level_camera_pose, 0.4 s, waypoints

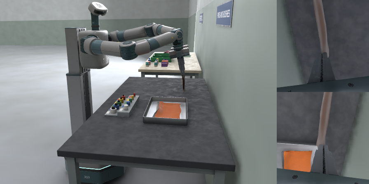R 295 341 1616, 20 98 -3, 96 -20 -17, 2. L 330 342 1813, 20 98 -3, -96 20 17, 2. Base. Camera 534, 0 28 96, 100 1 0
R574585654520598497596480483002 L583585703520598497404520517002 B500500500

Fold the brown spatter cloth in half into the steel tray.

R574585654520598497596479483001 L583585704520598497404520517001 B500476500
